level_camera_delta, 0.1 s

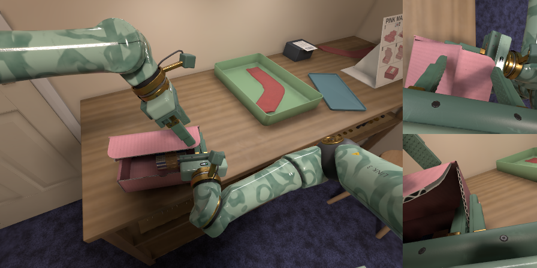R -9 394 336, -14 3 99, 99 3 14, 2. L -35 320 297, 45 89 -4, 19 -14 -97, 70. Base. Head -11 48. Camera 1318, 0 75 66, 100 0 0

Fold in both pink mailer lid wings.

R500502500499500500498 L499503500 B500500500
